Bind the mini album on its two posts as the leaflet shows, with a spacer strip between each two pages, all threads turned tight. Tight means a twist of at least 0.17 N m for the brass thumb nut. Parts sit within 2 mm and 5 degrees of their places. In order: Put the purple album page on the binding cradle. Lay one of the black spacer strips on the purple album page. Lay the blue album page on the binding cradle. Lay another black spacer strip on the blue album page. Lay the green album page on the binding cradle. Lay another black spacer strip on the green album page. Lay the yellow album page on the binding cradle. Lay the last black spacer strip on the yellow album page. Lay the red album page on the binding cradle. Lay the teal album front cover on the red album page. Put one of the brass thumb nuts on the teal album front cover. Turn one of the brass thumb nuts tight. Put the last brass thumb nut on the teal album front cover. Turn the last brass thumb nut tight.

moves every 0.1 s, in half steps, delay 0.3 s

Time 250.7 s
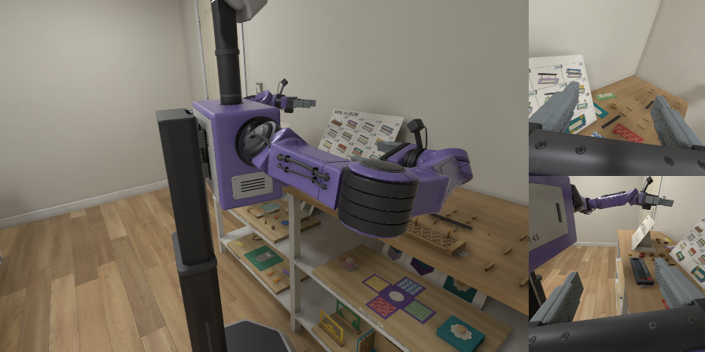C521 R565560444448507585582477552094e534544339 L549542576593507464464493407094e417554580

hold
R500494500 L500494500
R500480500e500482500 L500480500e500482500
R500460500e500464500 L500462500e500464500
R500442500e500448500 L500442500e500446500
R500434500e497442499 L499434498e501440502
R500434500e497442499 L499434498e500438500
R500442500e500442500 L500442500e500442500
R500460500e500448500 L500460500e497450499
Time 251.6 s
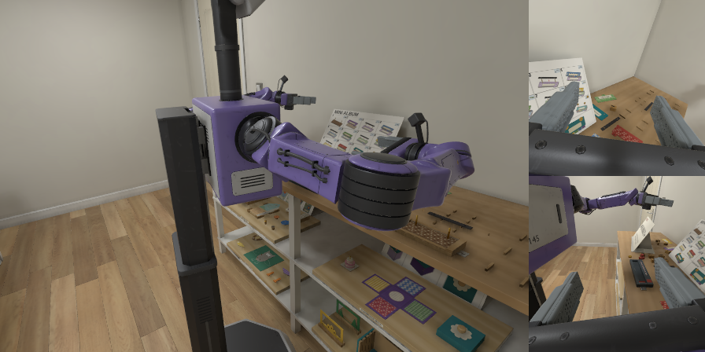C521 R565554444448507585582477552094e534538339 L549536576593507464464493407094e417548580

Re500464500
hold
hold
L500498500
hold
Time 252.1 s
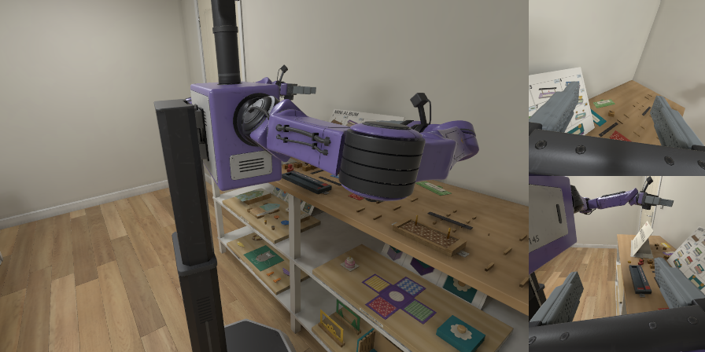C521 R565545444448507585582477552094e534529339 L549527576593507464464493407094e417539580

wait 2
B500500496
B500500489
B500500480
R499500498 B500500473
L501498497 B500500466
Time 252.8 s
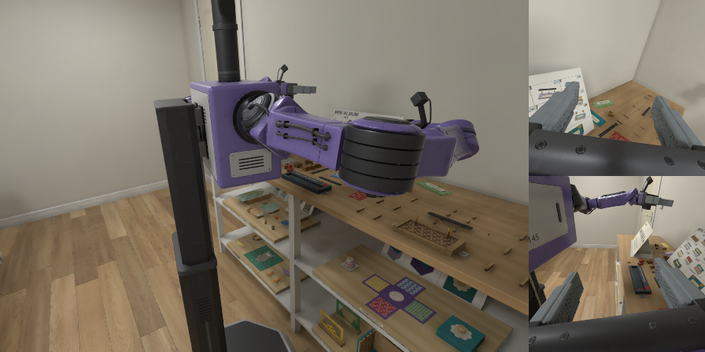C521 R565545443449507586583477551094e533529339 L550527576593507463463493407094e418539580

B500500459
R499500498 L501500497 B500500451
B501500445
L501500497 B501500439
B500500434
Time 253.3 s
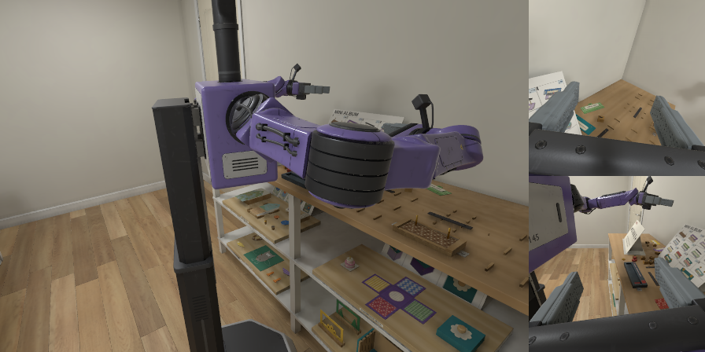C521 R563545430460507592589477540094e517529331 L565527563587507452452493413094e435539585

R499500498 B500500428
L499498498 B500500424
B501500420
B501500417
B501500414
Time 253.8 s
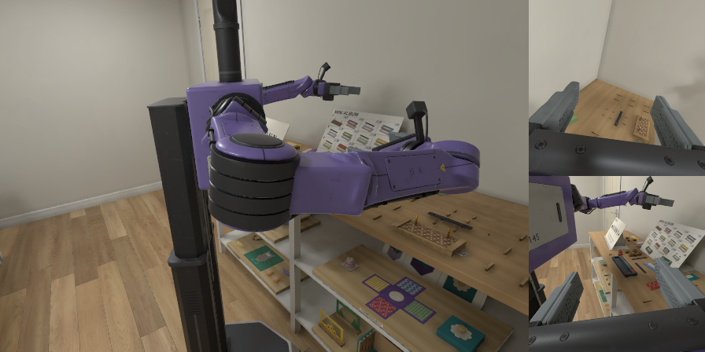C521 R554545406483507598596477518094e486529321 L588527535573507432433493427094e467539587

B500500412
R497498499 B500500411
R497498499 B500500410
B501500409
B501500410
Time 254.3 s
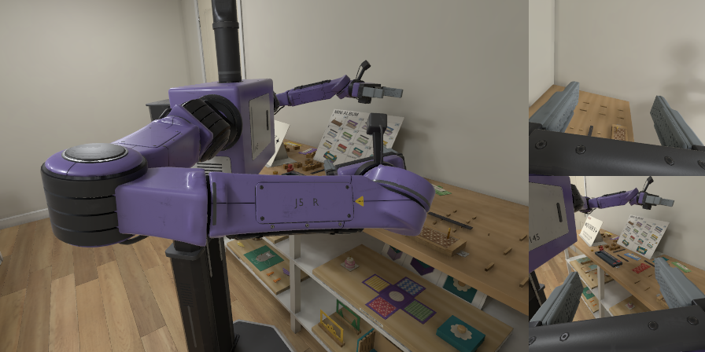C521 R535545381513507599597477489094e445530320 L607527494549507413414493450094e506539580

B501500411
B500500414
B500500416
B500500420
B500500423
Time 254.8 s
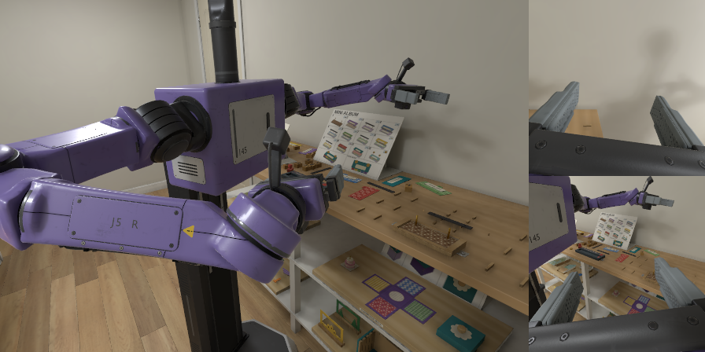C521 R509545362543507590588477459094e404530332 L612527447520507402402493479094e543539560

B500500428
B501500433
R501500502 B501500439
B501500445
L501500502 B500500452
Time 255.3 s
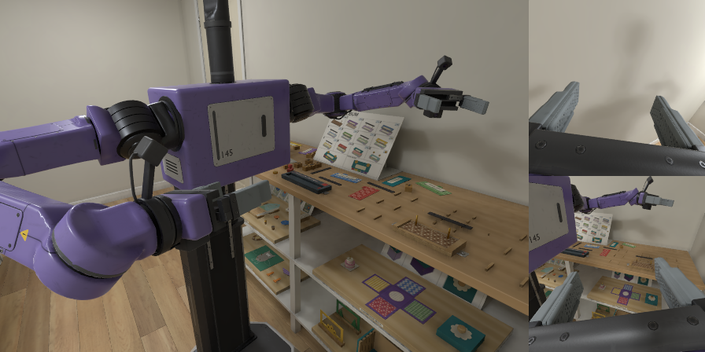C521 R483545353566507575574477437094e374530352 L604527408494507400400493506094e568539535

B500500459
B500500466
R503500501 B500500473
L503500501 B500500480
B500500488
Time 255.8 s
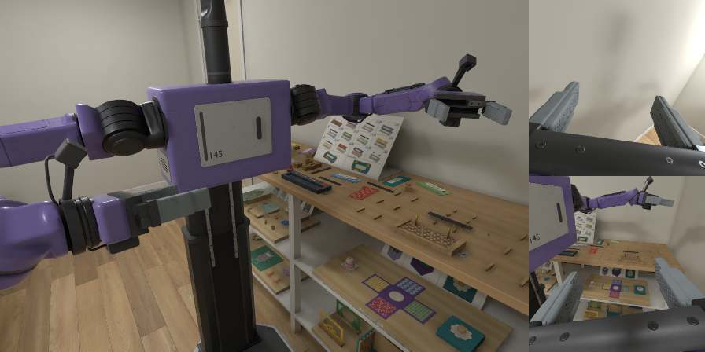C521 R466545351577507563563477426094e358530368 L595527385478507403403493522094e580539517

L503500503
B496500500
B490500502
R501498502 B483500503
B476500503
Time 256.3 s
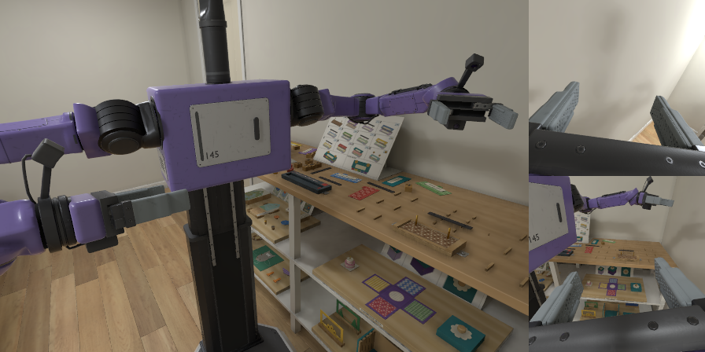C521 R462545351579507560560477423094e355529372 L592527380474507404404493526094e582539512

B469500504
B463500504
B457500505
B452500505
B447500506
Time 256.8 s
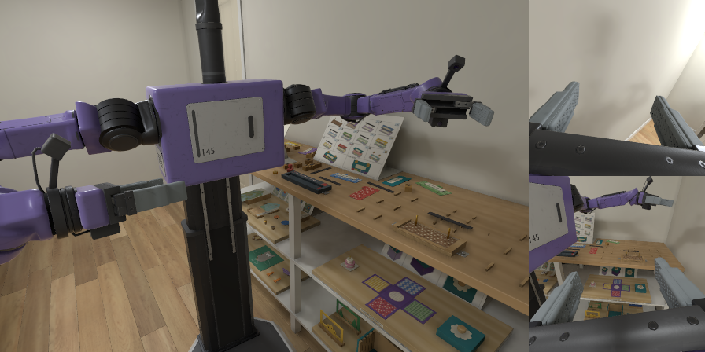C521 R457545362579507561561477424094e350529382 L587527393475507404403493525094e575539525

B442499506
B437499507
B433499506
B430500505
B427500506
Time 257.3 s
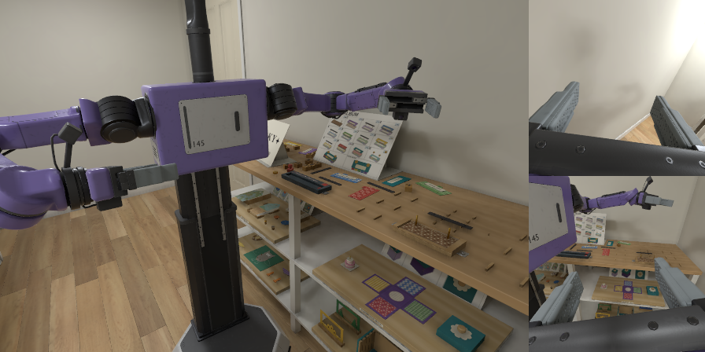C521 R447545387577507563563477425094e339529404 L576527421477507403403493523094e561539552

B424499508
B423499509
B422499507
B422500506
B421499508
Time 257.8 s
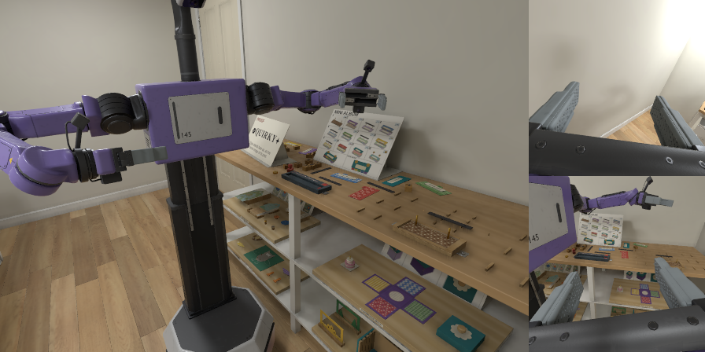C521 R431545420576507565565477427094e323529434 L559527457479507402402493520094e541539588

B422499508
B423499508
B426500505
B428500506
B431500507
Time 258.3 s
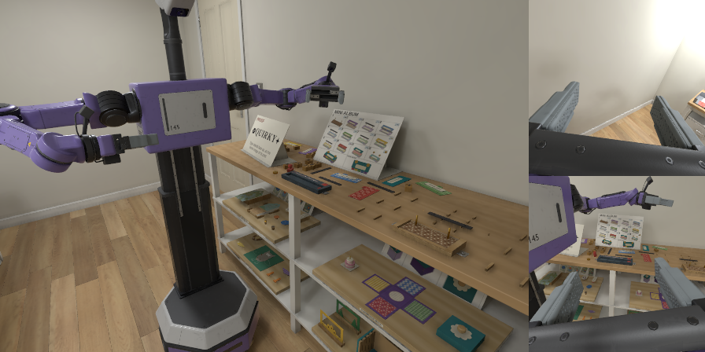C521 R413545454574507567566477429094e305529465 L540527495482507402402493518094e519539625

B434499508
R500500500 B439499507
B443500505
B448500503
B453500504
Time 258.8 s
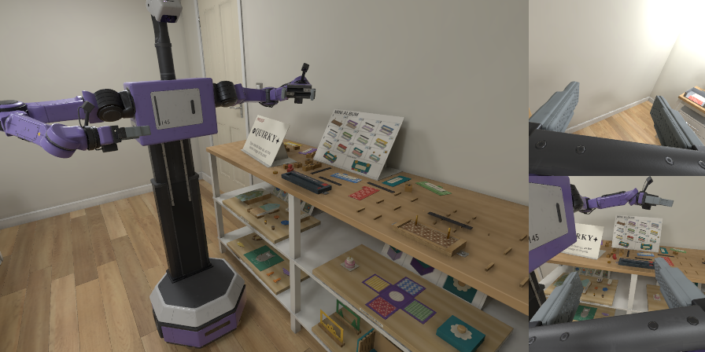C521 R397545484572507569568477431094e289529492 L523527527484507401401493515094e499539657

B460500505
B466500504
B472500504
B478500503
B485500502
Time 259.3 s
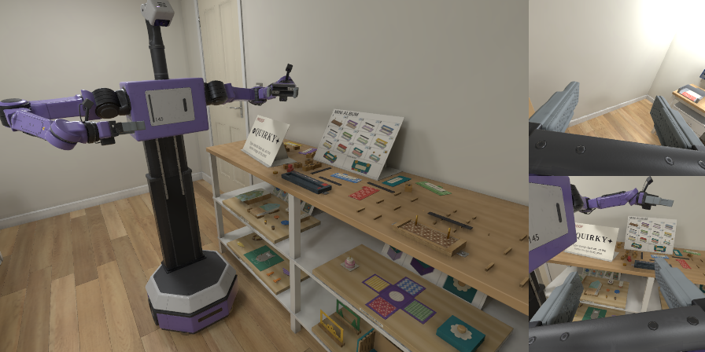C521 R386545503572507569569477431094e277529510 L511527548486507401401493514094e485539677

B492500501
hold
hold
hold
hold
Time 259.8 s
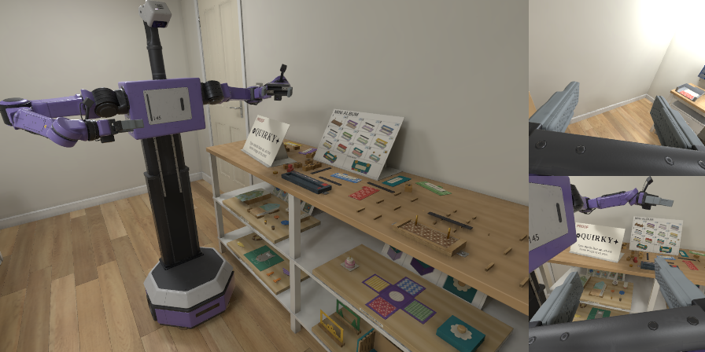C521 R382545509571507570569477432094e274529515 L508527555486507401401493513094e481539684

hold
hold
L500496500
L503490497496498499500
L505478496491496497500
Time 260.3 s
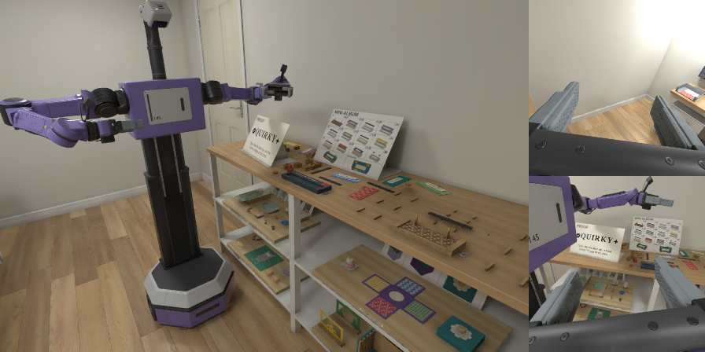C521 R383545508571507570569477432094e274529515 L508527554486507401401493513094e481539683

L508462498485494494500e500500500
L510446497481490494500e501492502
L514432498475486494500e501490502
L518420498470482493500e501490502
L526408502467478490500e502496499
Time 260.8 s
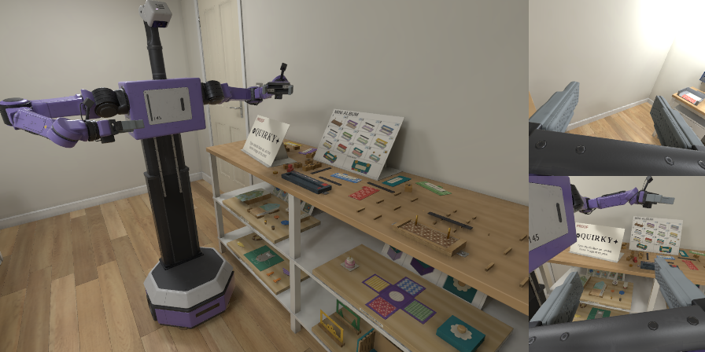C521 R383545508571507570569477432094e274529515 L509522554489501401401496511094e481539683

L532402506467472488500e501496497
L537398511467466490500e502494499
L543398515470460491500e502492499
L549404522472456492500e503490501
L553414527479450494500
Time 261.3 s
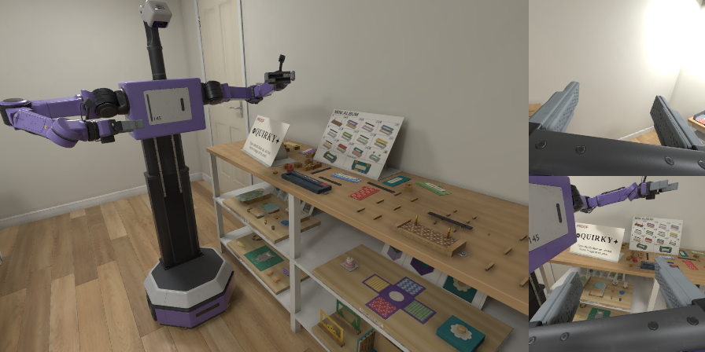C521 R383545508571507570569477432094e274529515 L514505554503482402400503497094e482537683

L556430530489448497500e501490502
L555450533500446500500e501488497
L552470531512446504500e503490501
L543496530525448506500e503488497
L533522529539452510500e504490494
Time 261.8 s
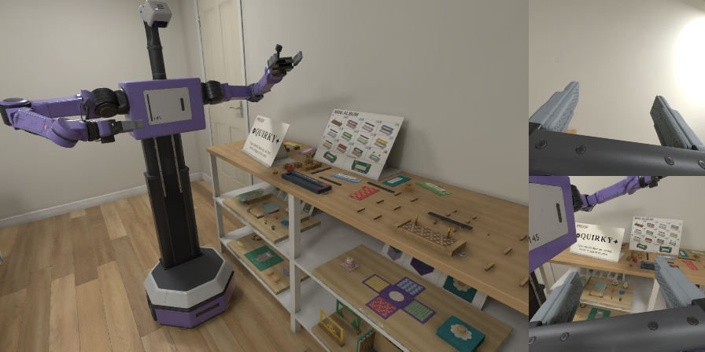C521 R383545508571507570569477432094e274529515 L524490559531469410406504466094e482535683

L519548527554460512500e503488497
L506572530569468511500e501488502
L495592535582478511500e499490504
L487608544591486508500e497492505
L488616559597494506500
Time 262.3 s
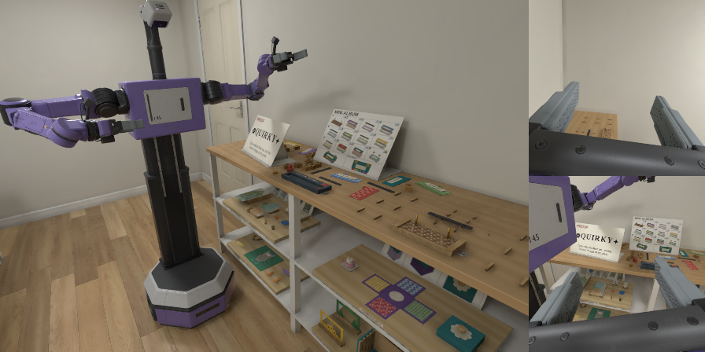C521 R383545508571507570569477432094e274529515 L530493564559492419420511441094e482533683

L493618574602502502500
L503616592603508500500e485496513
L512612608603512500500e484502516
L521608622599514501500e480502517
L525602633596518504500e477504520
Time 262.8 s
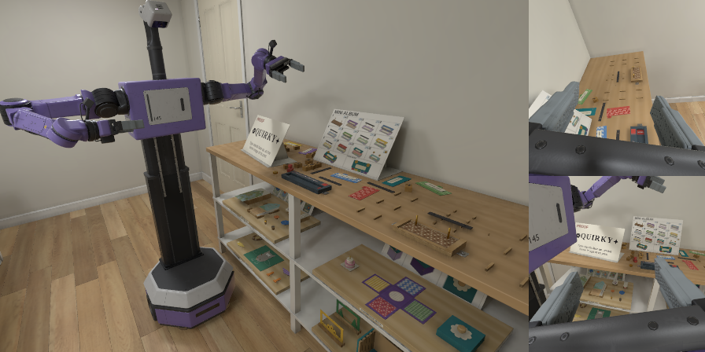C521 R383545508571507570569477432094e274529515 L529514575563540433423543453094e480531685

L525596639591520508500e475506521
L521590642586524512500e473504521
L513584643580526518500e475504519
L506576639573528523500e471502522
L495570632564530528500e473504519
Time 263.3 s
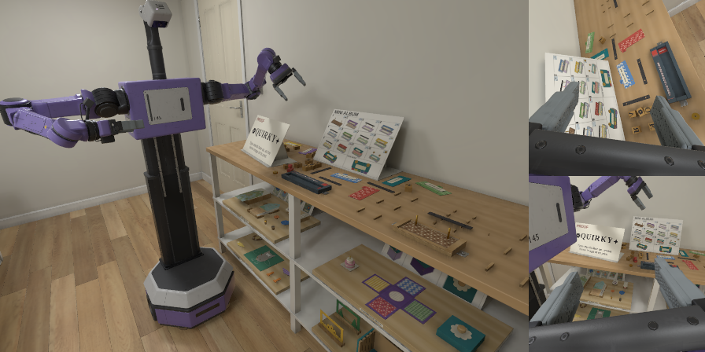C521 R383545508571507570569477432094e274529515 L533533599555574462419558495094e476533689

L485560623554530531500e474500517
L478554612547530533500e474500517
L472546602538530534500e474502517
L469540590532530534500e477500514
L467534580526528534500e477498514
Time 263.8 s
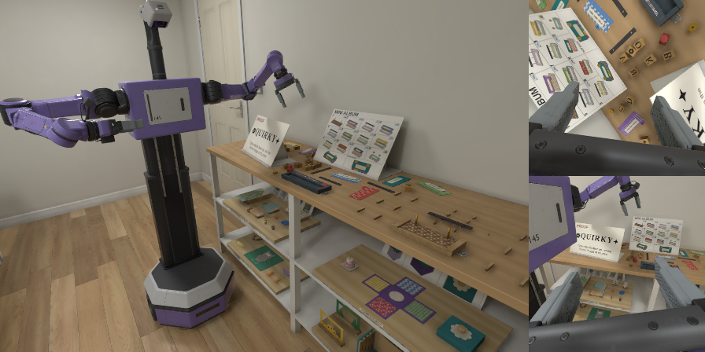C521 R383545508571507570569477432094e274529515 L531546623536592487414538532094e470533693

L468528569519526532500e480500511
L471524558514524529500e482498510
L472520549511522526500e484502509
L475516540507520523500e489496506
L479510532504516520500e491498505
